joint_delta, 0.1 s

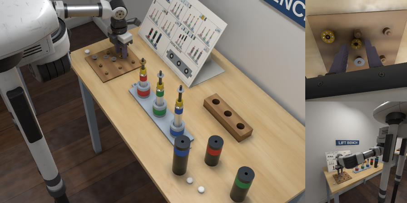R joints -91 80 103 105 103 80 155, 617 288 33, 0 0 -100, 16 -99 0, 35. Torso joints 665. Base. Camera 67 -784 1074, 37 55 -75, 83 -55 0

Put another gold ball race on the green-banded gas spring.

R500485505493515498503500 B500500500
